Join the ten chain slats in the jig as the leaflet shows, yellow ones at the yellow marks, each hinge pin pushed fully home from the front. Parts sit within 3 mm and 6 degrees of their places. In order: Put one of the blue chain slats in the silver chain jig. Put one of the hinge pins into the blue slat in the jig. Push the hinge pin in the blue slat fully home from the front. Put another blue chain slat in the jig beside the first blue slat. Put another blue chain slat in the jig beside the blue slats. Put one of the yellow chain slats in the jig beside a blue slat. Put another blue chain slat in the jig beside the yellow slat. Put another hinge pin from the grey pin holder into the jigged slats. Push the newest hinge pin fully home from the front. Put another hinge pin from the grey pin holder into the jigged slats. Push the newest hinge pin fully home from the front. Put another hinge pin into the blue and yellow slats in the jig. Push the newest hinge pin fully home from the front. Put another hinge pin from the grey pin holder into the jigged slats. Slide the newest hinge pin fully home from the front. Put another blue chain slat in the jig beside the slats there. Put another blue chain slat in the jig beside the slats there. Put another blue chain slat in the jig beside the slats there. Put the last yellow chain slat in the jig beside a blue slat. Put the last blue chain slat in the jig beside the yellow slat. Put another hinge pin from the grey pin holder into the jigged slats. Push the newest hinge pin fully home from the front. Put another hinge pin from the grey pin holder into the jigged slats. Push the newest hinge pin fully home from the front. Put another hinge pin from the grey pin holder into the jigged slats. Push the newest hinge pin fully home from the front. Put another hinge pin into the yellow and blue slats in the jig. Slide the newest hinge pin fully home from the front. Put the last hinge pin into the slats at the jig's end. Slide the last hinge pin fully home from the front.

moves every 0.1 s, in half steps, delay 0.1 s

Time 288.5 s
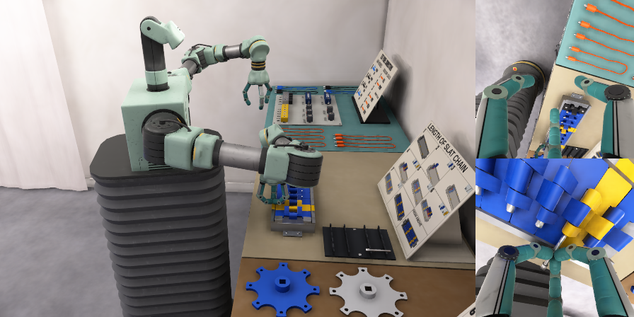C527 R521693540500600500488500401003t500488632i506505633m493505633e532622472 L515650669500600500577500564072t500544646i538478647m462478646e449604690

R505498497
R503498498
R505498497
R508498498
R510498496
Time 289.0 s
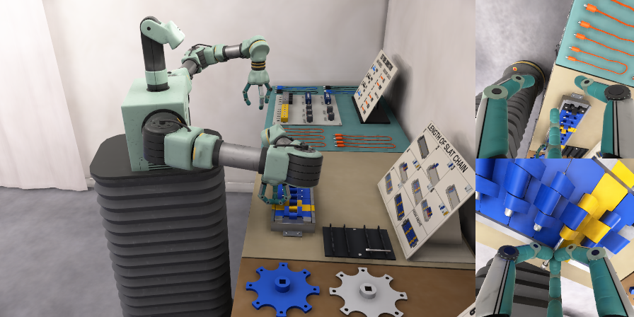C527 R522693540500600500488500401003t500488632i506505633m493505633e532622471 L515650669500600500577500564072t500544646i538478647m462478646e449604690

R512498497
R511498495
R511498495
R511498495
R512498497
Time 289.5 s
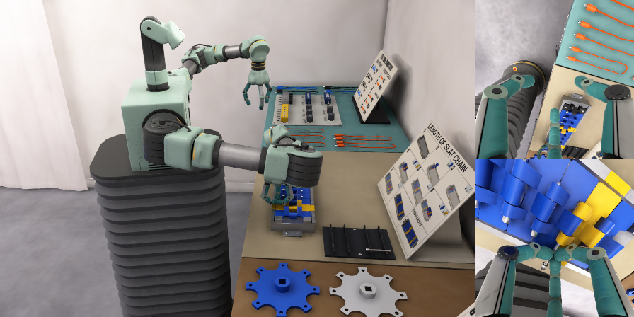C527 R525693539500600500488500401003t500488632i506505633m493505633e532622470 L515650669500600500577500564072t500544646i538478647m462478646e449604690

R510498496
hold
hold
hold
R497500499
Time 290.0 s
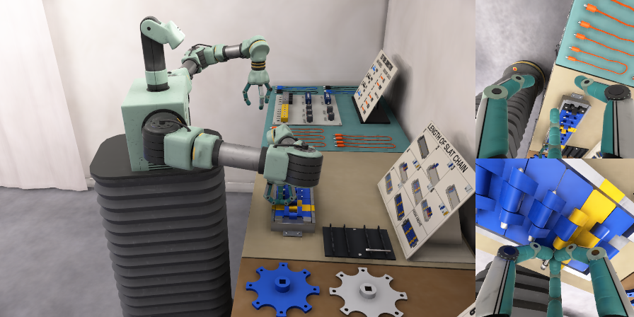C527 R527693539500600500488500401003t500488632i506505633m493505633e532621470 L515650669500600500577500564072t500544646i538478647m462478646e449604690

R494500499t500501499i500499498m500499498
R493500500t500495500i507503499m494503500
R490500499t500491501i512506500m489505500
R490498499t500491501i512506500m489506501
R489494497t500495500m493504501
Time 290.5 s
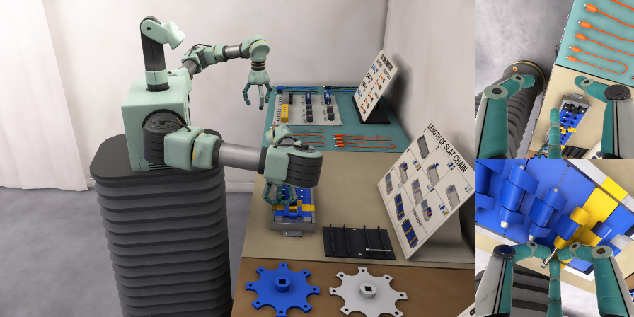C527 R526693539500600500488500401020t500480633i514509632m485509632e532622470 L515650669500600500577500564072t500544646i538478647m462478646e449604690

R490488499i507503501
R492484498i504502501m499500500
R494486499i500500501
hold
hold
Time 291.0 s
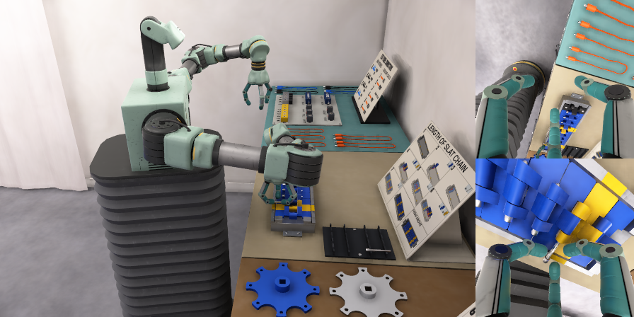C527 R525692539500600500488500401027t500479633i519511633m482510633e532621471 L515650669500600500577500564072t500544646i538478647m462478646e449604690

hold
hold
R498488501501504494500t500492500i507504500m493504500
R497480502503508486500t500487504i514508507m485509507
R494474506505514478500t500485509i516509510m484510510
R493474507506518475500t500488509
